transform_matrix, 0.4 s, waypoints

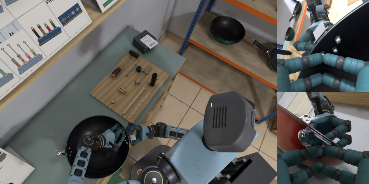R 318 166 64, 37 88 29, 67 -47 57, 0, tips 19 -7 108, 19 8 109, -19 5 109, -19 -7 116. L 323 169 69, -13 -83 -54, -43 54 -73, 0, tips 19 7 109, 19 -7 109, -19 -6 109, -19 5 109. Base. Camera 105 348 1090, 32 -34 -88, -60 -80 9
right matrix: -0.638 0.673 0.373 0.318 0.020 -0.469 0.883 0.166 0.769 0.571 0.286 0.064; gripper: 0.000; thumb: 0.019 -0.007 0.108; index: 0.019 0.008 0.109; middle: -0.019 0.005 0.109; ring: -0.019 -0.007 0.116
left matrix: -0.893 -0.432 -0.128 0.323 -0.140 0.536 -0.832 0.169 0.428 -0.725 -0.539 0.069; gripper: 0.000; thumb: 0.019 0.007 0.109; index: 0.019 -0.007 0.109; middle: -0.019 -0.006 0.109; ring: -0.019 0.005 0.109
base: 0.000 0.000 0.000

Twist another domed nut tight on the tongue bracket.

right matrix: -0.632 0.675 0.380 0.319 0.021 -0.475 0.880 0.167 0.774 0.564 0.286 0.064; thumb: 0.019 -0.004 0.106; index: 0.019 0.003 0.105; middle: -0.019 0.004 0.109; ring: -0.019 -0.005 0.115
left matrix: -0.842 0.530 -0.103 0.323 0.233 0.184 -0.955 0.161 -0.487 -0.828 -0.279 0.087; gripper: 0.001; thumb: 0.019 0.002 0.105; index: 0.019 0.001 0.104; middle: -0.019 0.001 0.104; ring: -0.019 -0.001 0.104
base: 0.000 0.001 0.000
